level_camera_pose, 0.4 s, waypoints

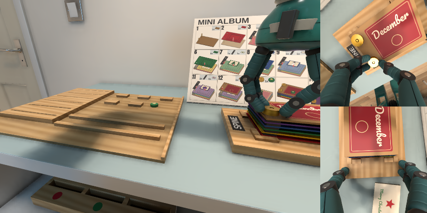R 354 123 222, -35 93 13, 26 -3 96, 114, tips 0 -66 146, 12 65 147, -12 65 147. L 192 85 233, 2 100 0, 62 -1 -79, 18, tips 0 20 145, 12 -15 147, -12 -15 147. Base. Head 30 21. Camera 1019, 0 36 93, 100 0 0
R588531306465593513526497596114t500500500i500500500m500500500 L548521308502600500562499421018t500500500i500500500m500500500 B500500500 E500500

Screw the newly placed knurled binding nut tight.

R589532305465593513526496596113t500501500i500501500m500499500 L548521308502600500476500403003t500495498i500505498m500504498
